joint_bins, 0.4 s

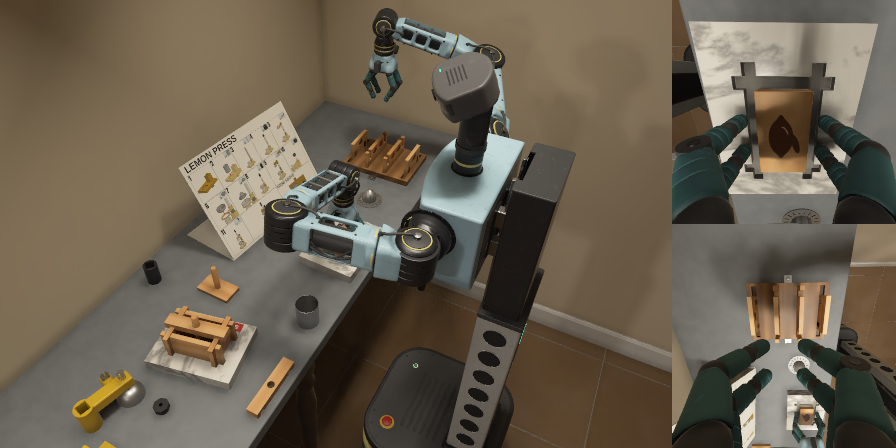R joints 135 70 -117 87 -76 106 16, 455 -436 270, 0 0 -100, -100 1 0, 28, tips 19 -22 131, 19 22 131, -19 22 131, -19 -21 131. L joints 94 16 -104 108 -91 76 90, 367 -12 45, 1 0 -100, 100 -3 1, 72, tips 19 43 131, 19 -45 131, -19 -45 131, -19 43 131. Torso joints 662. Base. Camera -170 977 1113, 37 -65 -67, -88 -48 -1

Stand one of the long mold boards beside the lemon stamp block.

114 173 121 164 101 111 123 65 128 128 128 128 128 128 128 128 128 128 128 128 151 142 154 137 159 153 120 160 128 128 128 128 132 128 128 132 128 128 128 128 128 128 128 128
